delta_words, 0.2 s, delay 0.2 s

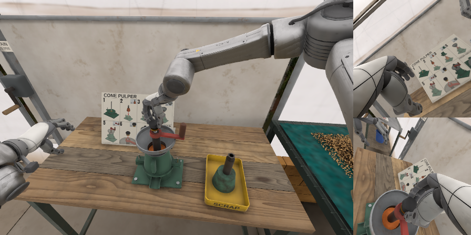R -83 371 481, 0 100 0, -72 0 69, 33, tips 15 27 134, 26 77 135, 7 76 135, -11 71 132. L -417 415 435, 6 83 56, -9 56 -82, 69, tips 12 -8 134, 25 -94 135, 6 -94 135, -11 -94 131. Base. Head -9 36. Camera 1537, 0 58 81, 100 0 0

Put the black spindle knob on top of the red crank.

R down 9 near 1 close 15t500528491i497481494m499490497r500500500 L right 0t500500500i500500500m500499500r500500500 B500500500
